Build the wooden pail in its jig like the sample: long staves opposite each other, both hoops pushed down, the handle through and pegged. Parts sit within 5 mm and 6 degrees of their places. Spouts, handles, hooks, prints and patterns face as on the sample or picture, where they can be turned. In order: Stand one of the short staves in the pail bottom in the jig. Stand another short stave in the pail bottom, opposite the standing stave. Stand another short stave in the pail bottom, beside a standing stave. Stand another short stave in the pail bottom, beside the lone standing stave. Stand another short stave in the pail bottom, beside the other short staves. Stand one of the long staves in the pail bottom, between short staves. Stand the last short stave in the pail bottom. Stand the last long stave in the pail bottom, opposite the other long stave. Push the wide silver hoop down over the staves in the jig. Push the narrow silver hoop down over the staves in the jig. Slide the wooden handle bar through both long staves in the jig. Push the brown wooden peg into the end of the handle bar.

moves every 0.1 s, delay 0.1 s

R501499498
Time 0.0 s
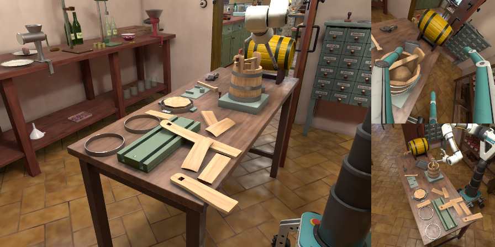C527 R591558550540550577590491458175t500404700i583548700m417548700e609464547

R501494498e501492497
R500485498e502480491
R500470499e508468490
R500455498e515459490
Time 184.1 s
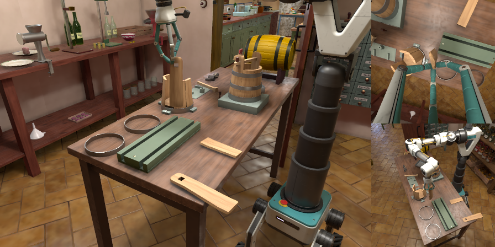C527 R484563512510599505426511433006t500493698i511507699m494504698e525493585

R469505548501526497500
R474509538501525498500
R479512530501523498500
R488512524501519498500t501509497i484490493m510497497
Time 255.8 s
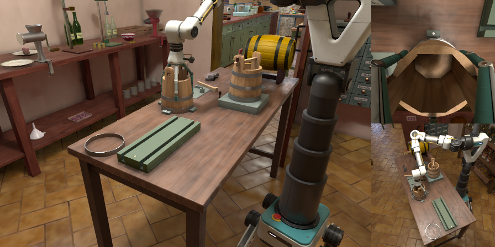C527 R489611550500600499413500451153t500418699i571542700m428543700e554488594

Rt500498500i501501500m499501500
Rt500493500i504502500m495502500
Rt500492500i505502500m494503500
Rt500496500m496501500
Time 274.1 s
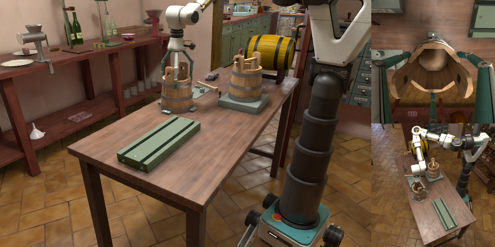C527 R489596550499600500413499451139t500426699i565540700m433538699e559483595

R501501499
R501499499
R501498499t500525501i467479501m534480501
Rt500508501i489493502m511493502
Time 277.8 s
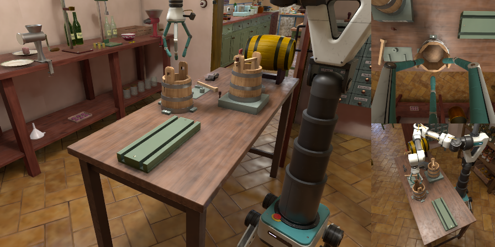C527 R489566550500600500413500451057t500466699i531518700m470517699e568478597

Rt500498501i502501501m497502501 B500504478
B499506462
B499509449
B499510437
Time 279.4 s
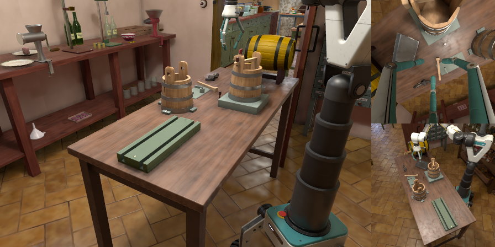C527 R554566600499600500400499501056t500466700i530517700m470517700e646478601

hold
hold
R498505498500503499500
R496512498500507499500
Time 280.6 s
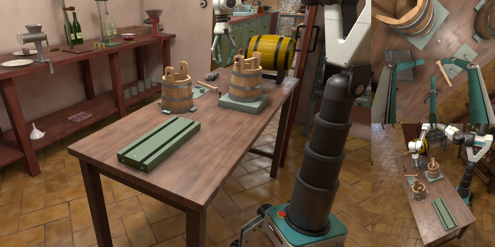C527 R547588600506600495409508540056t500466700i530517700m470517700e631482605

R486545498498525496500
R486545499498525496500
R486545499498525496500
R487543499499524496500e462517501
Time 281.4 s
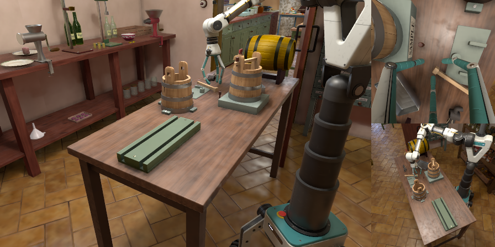C527 R539614599511598486440518578056t500466700i530517700m470517700e609491607

Re495503500
hold
hold
hold
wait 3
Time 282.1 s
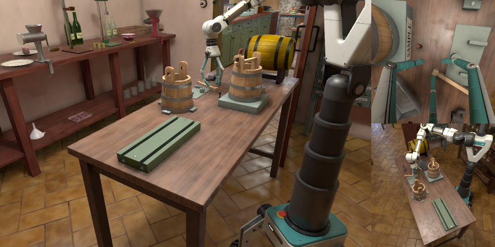C527 R539615599510598486441517579056t500466700i530517700m470517700e609491607

R502498500
hold
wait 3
R501503499
R501507499
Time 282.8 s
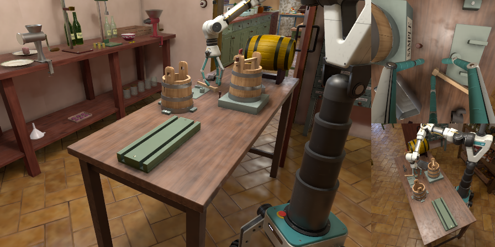C527 R539615599510598486441517579056t500466700i530517700m470517700e609491607

R500513499
R500515499
R501514499
R503510500
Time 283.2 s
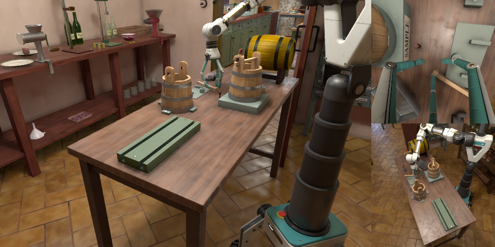C527 R539620599511598486441518579056t500466700i530517700m470517700e606492607

R505505502
R507501503
R509501504
R511501505500501500500
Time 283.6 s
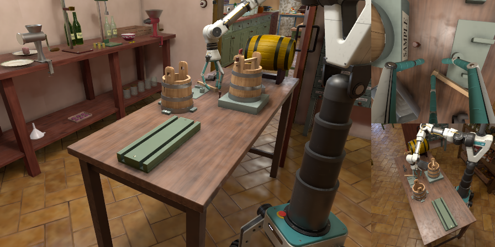C527 R540620600510599486441517579054t500466700i530517700m473516699e606492607

R512501506m496502502
R512502506m495503502
R512503507m494503502
R513504507m492504502
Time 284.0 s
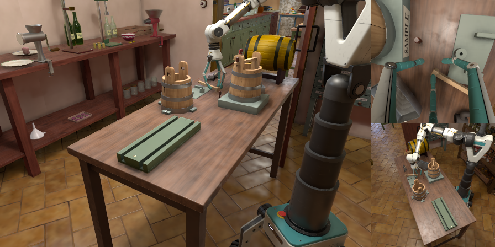C527 R543621602510599487442517580052t500466700i530517700m475515698e609491607

R514505508m491505502
R514505508m490506503
R513505507m488507503
R512504505m487508504
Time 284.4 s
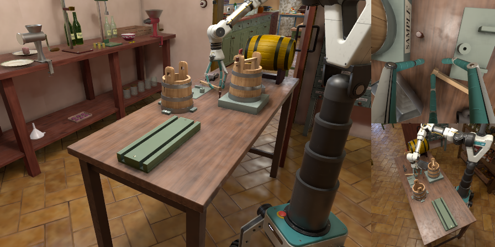C527 R546621604510599487442516580051t500466700i530517700m476514697e610490607

R509504503m485508504
Rm485509504
Rm486509504
hold
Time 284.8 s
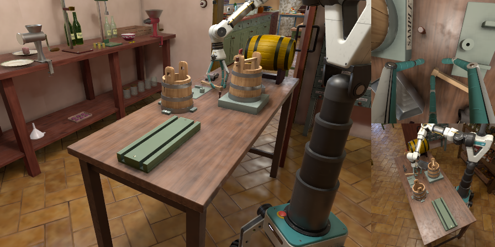C527 R548621606510599487442516580055t500466700i530517700m471515698e611490607

R502505499
Rm499504502
Rm508496499
Rm510494498
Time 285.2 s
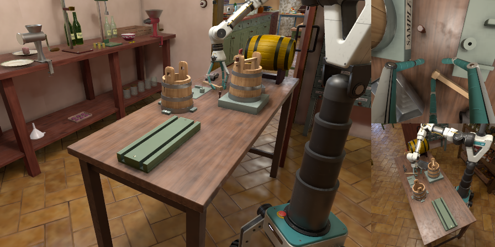C527 R548623606511599486442517580063t500466700i530517700m461523702e611490607

R503498499
R505498501
R508499504
R510499506
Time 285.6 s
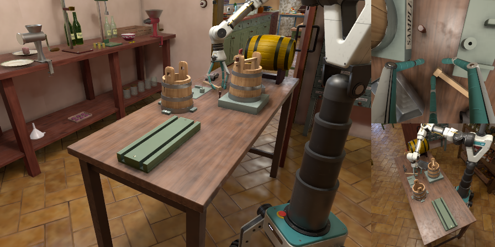C527 R549622606510599486442517580056t500466700i530517700m470518700e611490607

R510499508
R508499510
R503499514
R499499517
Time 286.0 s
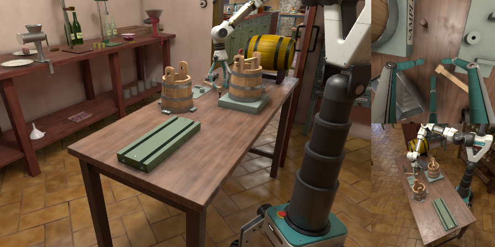C527 R551623609510599486442517580056t500466700i530517700m470518700e613489607

R497499516
R496498513
hold
R499498504
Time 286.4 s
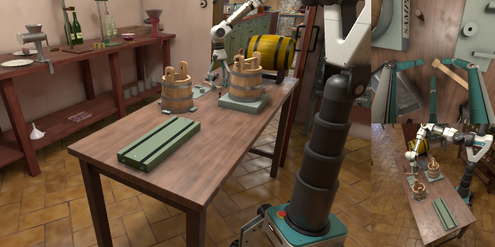C527 R550623614510599486442517580056t500466700i530517700m470518700e611490607

hold
hold
hold
R499500497500502500500
R497501496499504499500
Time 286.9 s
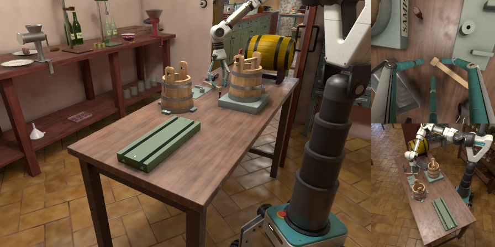C527 R550623615510599486442517580056t500466700i530517700m470518700e611490607

R494504494499507499500
R492507493498509498500t500503500i497498500m503498500
R493508494499508499500t500505500i495497500m505497500
R496508495t500505500i495497500m505497500
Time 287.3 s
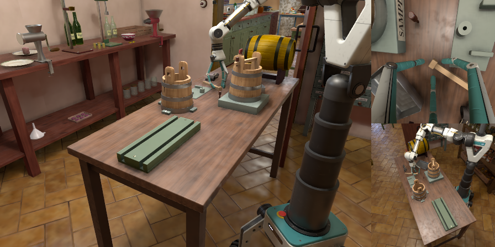C527 R548625613511598484449519584050t500469700i527515700m472516700e608491607

R499505497t500505500i496498500m505497500
Rt500506499i493496498m507496498
R501500499t500501500i499500500m501499500
Rt500502500i498499500m502499500
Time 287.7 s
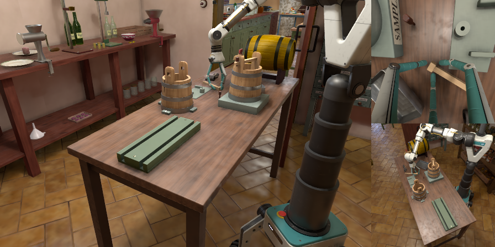C527 R547626612510598483451519585036t500475699i521512699m479512699e607492607

Rt500507501i495497501m505497501
Rt500508500
Rt500506498i493496498m507496498
Rt500503500i498499500m502499500
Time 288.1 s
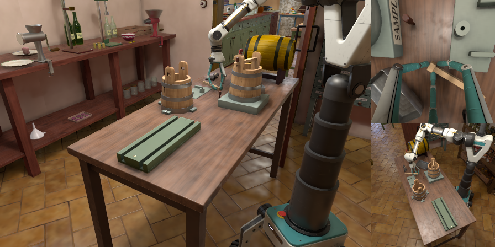C527 R547626613510598483451519585024t500482699i516509699m484509699e607492607

Rt500504499i495497499m504497499
Rt500511497i487492496m513492496
Rt500518494i478487491m522487491
Rt500520493i477486490m523486490
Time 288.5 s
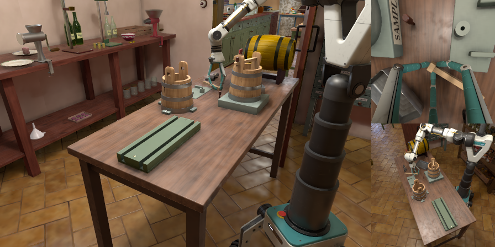C527 R547626613510598483451519585020t500483699i513509699m486509699e607492607

Rt500521492i479485490m521485490
Ri480485491m520485491
Rt500520493i480484491
Rm520484491
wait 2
R501493499i481483491m519484491
R501486499
R501477499500499500500e511500501
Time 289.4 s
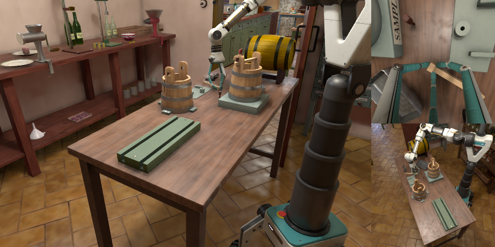C527 R547625613510598484451519585018t500484699i512508699m488509699e607491607

R500470499500498500500e513499501
R498468498500494500500i482482491m519483491
R496469497500490500500
R493474497500484500500
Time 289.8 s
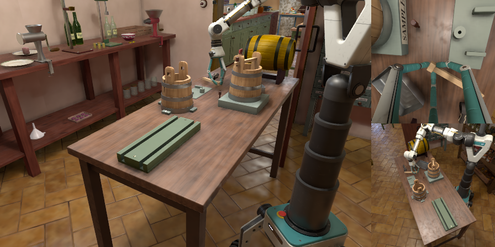C527 R547617612511598484447519582018t500483699i512508699m488508699e612490607

R491478496500479500500m518482491
R490481496500475500500
R489483496500473500500
R489483496500472500500
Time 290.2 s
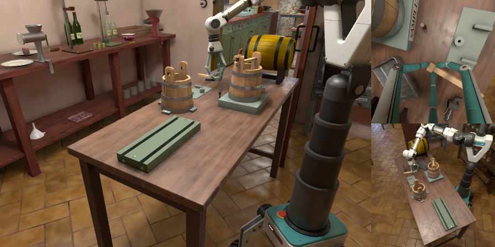C527 R544611612514598486431519570018t500483699i512508699m488508699e612490607

R489483496500472500500i483482491m517483491
R488483495500472500500
R488483495500472500500
R489483496500472500500
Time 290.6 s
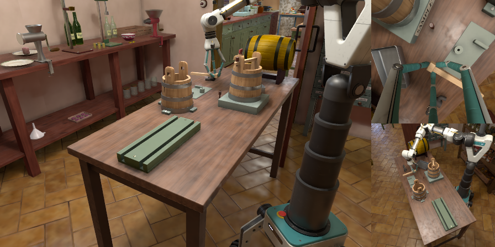C527 R541606611517598491414519547018t500483699i512507699m488508699e610490607

R489484496500473500500
R489484496500473500500i484482492m516483492
R489484496500473500500
R489483495500472501500e494505500
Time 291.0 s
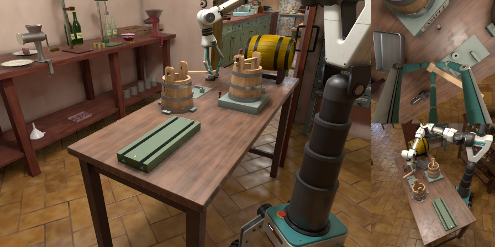C527 R537602611519598496404519520018t500483699i512507699m488507699e608490607

R490483496500472501500
R490483495500472501500
R490483496500472500500
R489483496500472500500i485482492m515482492
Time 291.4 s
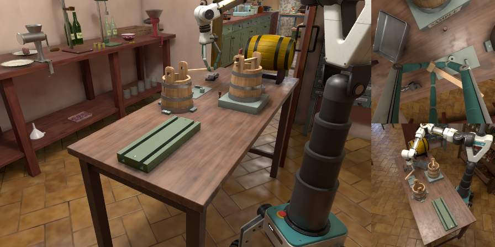C527 R534597610518598502402518491018t500483699i512507699m488507699e607491607

R489483496500472500500
R490484496500473500500
R491483496500473500500
R490483496500473501500i486481491m514483492
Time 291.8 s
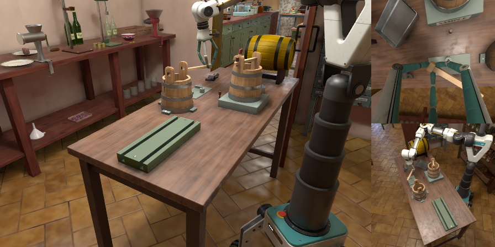C527 R530592609517598507409519463018t500482699i512507699m487507699e606491606

R490483495500472501500
R490483496500472501500
R490483496500472500500i487482492e498503500
R491483496500472500500e498504500
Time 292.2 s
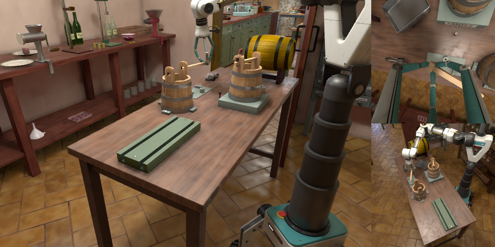C527 R526588609514598511424518438018t500482699i512506698m487507698e606490606

R490484496500473500500
R492486497500477500500
R494488497500482501500m513483493
R496492498500488501500
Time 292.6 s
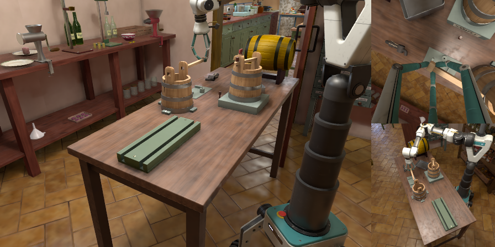C527 R523583608510598515443518419018t500482699i512506699m487507698e606491606

hold
R501497499
hold
Ri488482493m513482493
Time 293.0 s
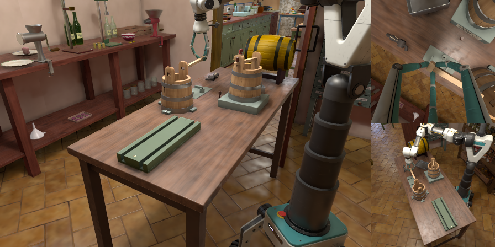C527 R522582608509598515450518415018t500482699i512506699m487507699e606491606

hold
R501499498
R499499496499500500500
R498500493
R495501488498500500500
R493502484497500501500
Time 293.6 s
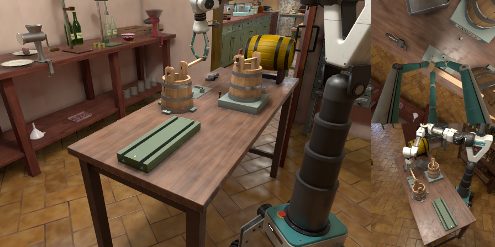C527 R521582607509599514450517415018t500481699i512506699m487506699e605491606

R493502484
R494501486497500501500
R497500490
hold
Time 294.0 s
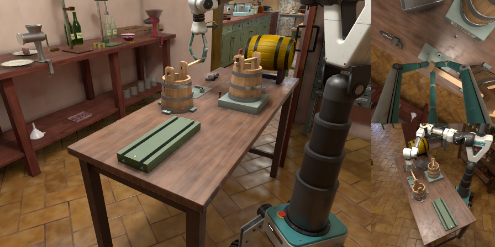C527 R519583602508599512450514415018t500481699i512506699m487506699e604492606

hold
hold
R501498499
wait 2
Rt500523492
R500498498
hold
